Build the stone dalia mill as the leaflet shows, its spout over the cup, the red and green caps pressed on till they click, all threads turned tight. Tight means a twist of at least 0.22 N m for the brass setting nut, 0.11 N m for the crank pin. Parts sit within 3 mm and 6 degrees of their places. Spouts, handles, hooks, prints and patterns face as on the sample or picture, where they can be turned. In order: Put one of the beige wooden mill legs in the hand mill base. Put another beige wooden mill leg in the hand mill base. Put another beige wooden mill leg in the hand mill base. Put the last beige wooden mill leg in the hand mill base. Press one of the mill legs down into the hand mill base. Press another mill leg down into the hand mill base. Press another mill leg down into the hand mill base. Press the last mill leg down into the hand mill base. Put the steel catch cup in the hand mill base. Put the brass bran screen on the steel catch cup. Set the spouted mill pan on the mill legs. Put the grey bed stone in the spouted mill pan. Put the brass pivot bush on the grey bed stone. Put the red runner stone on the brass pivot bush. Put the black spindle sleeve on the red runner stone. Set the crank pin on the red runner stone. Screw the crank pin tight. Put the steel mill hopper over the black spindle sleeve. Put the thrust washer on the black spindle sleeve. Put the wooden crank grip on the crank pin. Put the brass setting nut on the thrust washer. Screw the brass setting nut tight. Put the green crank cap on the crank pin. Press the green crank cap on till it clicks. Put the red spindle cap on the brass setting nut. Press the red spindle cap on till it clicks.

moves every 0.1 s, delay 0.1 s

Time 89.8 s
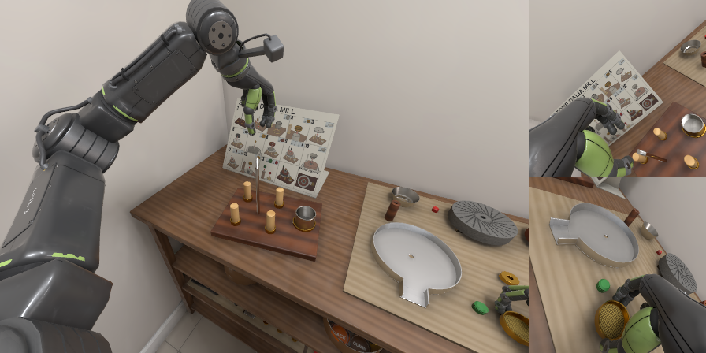C535 R626624293498600500487500599055t515512624i524582625m506583625r490540566l479539559e625566195 L497549373499600501443500418040t515481624i524426625m506426625r490460566l479461559e422542333 E528536

Rt501519497i499490499m500490498r500500497l500500498
Rt502526495i499487498m500488497l501500497
Rt501520497i499489499m500490498r500500497l501500497
Rt501518497m500490498r500500497
Rt501513498i499492499m500492499l500500498
Rt500509500i499494500m500494500r500500497l500500498
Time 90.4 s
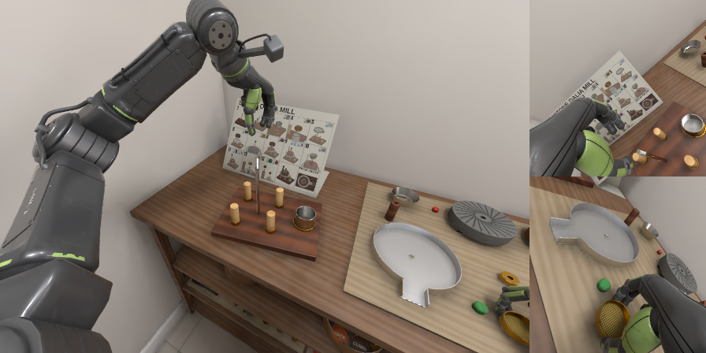C535 R626624293498600500487500599052t515514624i524581625m506581625r490540562l479539556e625566195 L497549373499600501443500418040t515481624i524426625m506426625r490460566l479461559e422542333 E528536

Rt500507500i500495500m501496500l500501498
Rt500505500i500497500m501497500r500501497l500501498
R500499499t500504500m501498500r500501499l500501499
Rt500504500i499498500m500498500r500502500
Rr500501501l500500502
Rt500507499i499496499m500497499
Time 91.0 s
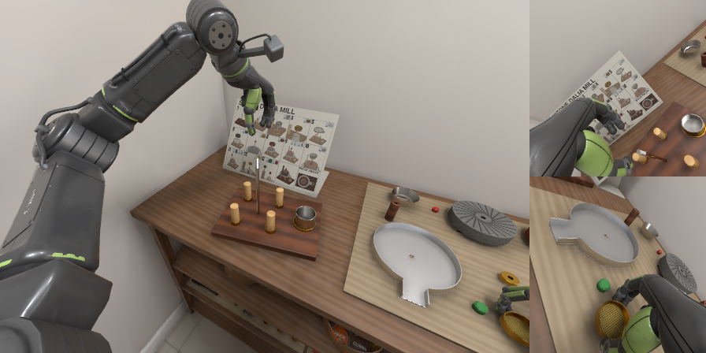C535 R626624293498600500487500599054t515512625i524581625m506581626r490541559l478540554e625566195 L497549373499600501443500418040t515481624i524426625m506426625r490460566l479461559e422542333 E528536

Rt501509499m500496499l501500500
R500496499t501510499i500495500m500495499r500501498l500501498
R499490499t501509499
R495481502t500508499m500496499
R489473506t500507500i499496500
R479473514t500506500m500497500e502494512
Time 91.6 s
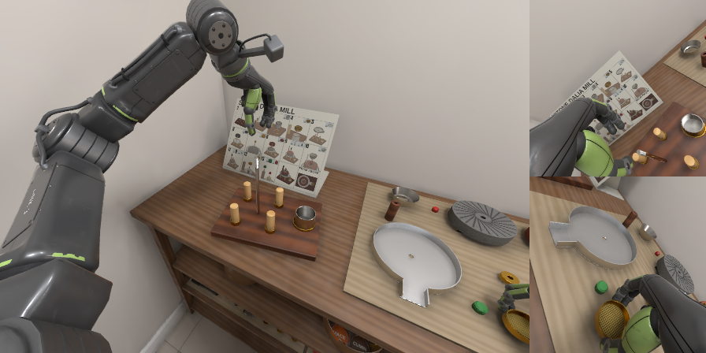C535 R626621293498600500487500599053t515513624i524581626m506581625r490542558l478541552e625565195 L497549373499600501443500418040t515481624i524426625m506426625r490460566l479461559e422542333 E528536

R467482523t500505500i499497500r500500501l501500501e503495523
R459490528l501499501e502499530
R457492529t501507499
R457491530
R457493529
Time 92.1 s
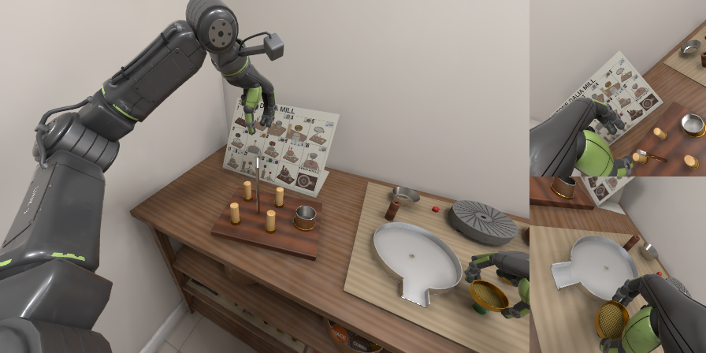C535 R607612307498600500487500599053t515513624i524581626m506581626r490542559l479540553e626564211 L497549373499600501443500418040t515481624i524426625m506426625r490460566l479461559e422542333 E528536

R457492529
R457492529t500505500
R458492529
R458492528m500498499r500499501l500500501e487496542
R458492528501500500500
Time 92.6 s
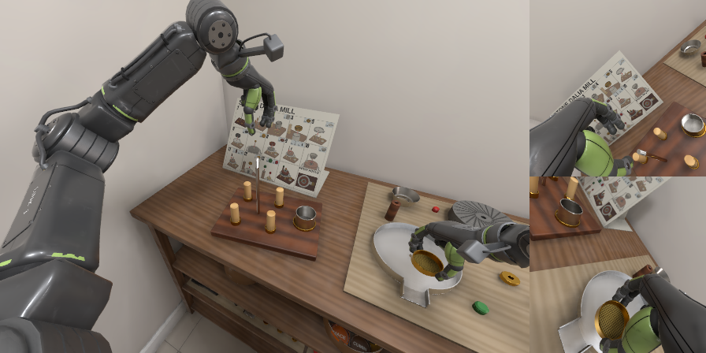C535 R587608322499600499487500599053t515512624i524581626m506581626r490542559l479540553e623565229 L497549373499600501443500418040t515481624i524426625m506426625r490460566l479461559e422542332 E528536

R458492528t500507499m500497499
R458492528t500508500
R458492529t500509499i500496499r499501499l500501499
R458492529t500508500m500496500r499501498l500501498
R458492528e469492538
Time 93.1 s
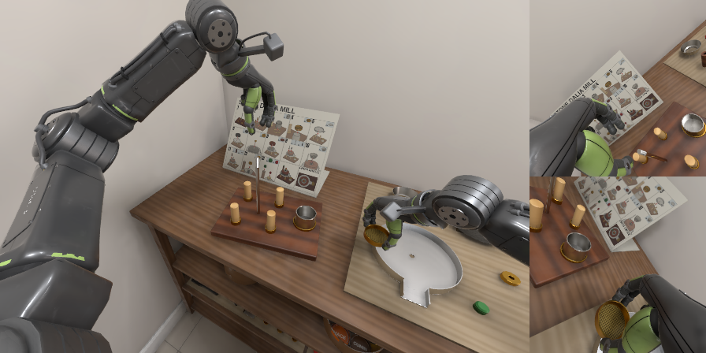C535 R562604340498600500487500599053t515513624i524581625m506581625r490542559l478541554e609562256 L497549373499600501443500418040t515481624i524426625m506426625r490460566l479461559e422542332 E528536

R459492528t500506500
R458492528i499497500m500497499
R458492527t500506499r500500501l501499501
R459492527
R464497525t500507499
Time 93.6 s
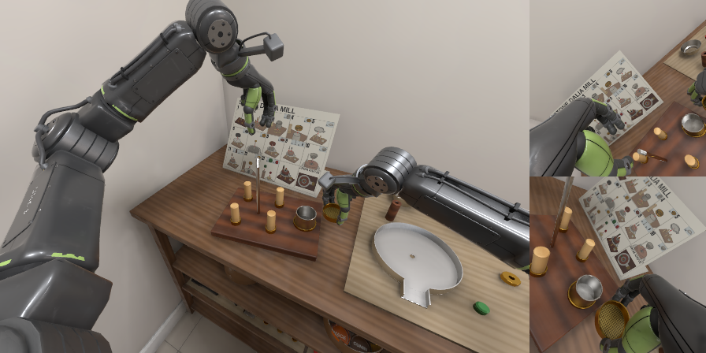C536 R542601354499600500487500599053t515512625i524581625m506581625r490542558l478541553e594560270 L497549373499600501443500418040t515481624i524426625m506426625r490460566l479461559e422542332 E528536

R472506519t500508500i500496500
R483513511t500507500
R493514504
R499510499
R501504498
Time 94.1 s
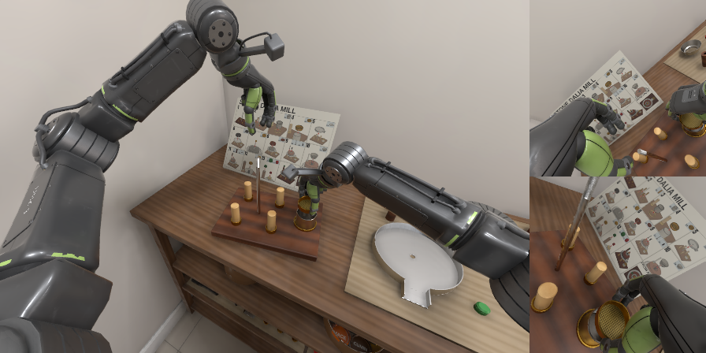C536 R529605364499600500487500599053t515513625i524581625m506581625r490542559l479540553e581562279 L497549373500600501443500418040t515481624i524426625m506426625r490460566l479461559e423542332 E528536

hold
hold
hold
hold
R501499498
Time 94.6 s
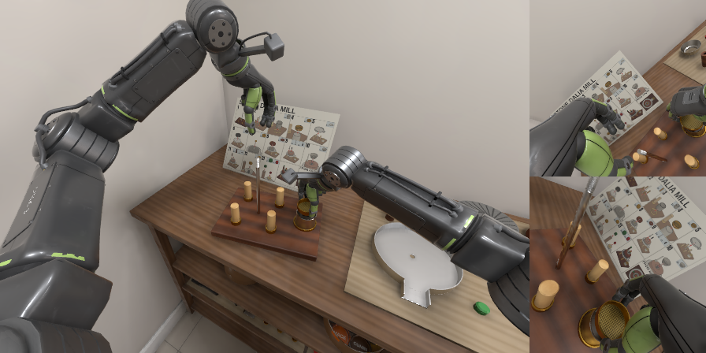C536 R529606364499600500487500599053t515513625i524581625m506581625r490542559l479540553e581562278 L497549373500600501443500418040t515481624i524426625m506426625r490460566l479461559e423542332 E528536

Re500497500
hold
hold
hold
R501501498500500502500
R501504498500500504500
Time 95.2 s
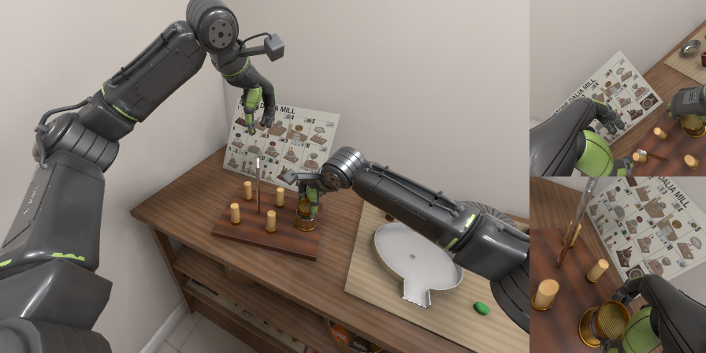C536 R529607364498600500487500599053t515513625i524581625m506581625r490542559l479540553e581562278 L497549373500600501443500418040t515481624i524426625m506426625r490460566l479461559e423542332 E528536

R501506498
R500506499500500502500
R500505499
R500504498
hold
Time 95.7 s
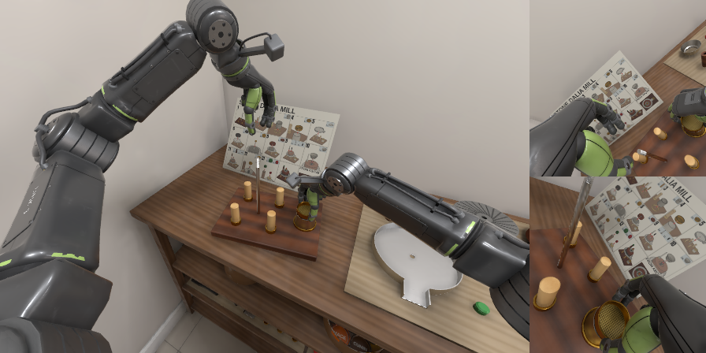C536 R529610364494600500487499599053t515513625i524581625m506581625r490542559l479540553e582565278 L497549373499600501443500418040t515481624i524426625m506426625r490460566l479461559e422542332 E528536

hold
R501499499t502507500
hold
Rt501505500i499497500m500498500
Rt500502500i500499500m500499500
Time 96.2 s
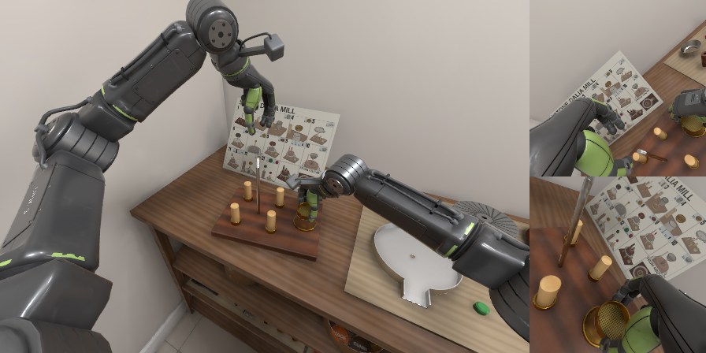C535 R529611364494600500487499599053t516512625i524581626m506581625r490542559l479540553e582565278 L497549373500600501443500418040t515481624i524426625m506426625r490460566l479461559e423542332 E528536

R500498499t499499500i500501500m500501500
Rt499497500i500503500m500503500
R500496498t499495500i500505500m500505500
R501492498t500488500i500512500m500512500r500500502l500500502
R503487498t500490500i500510500m500510500
R512482494m500506500
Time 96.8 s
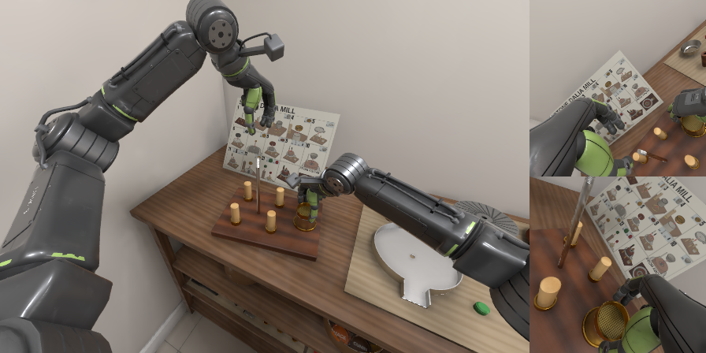C536 R529609364494600500487499599065t515506625i524587626m506587625r490542559l479540554e582564278 L497549373500600501443500418040t515481624i524426625m506426625r490460566l479461559e423542332 E528536

R522480489r500500502l500500502
R534483484
R542489479r500500502e534494480
R545497476t500501500r500500502l500500502
R543503475r500500502
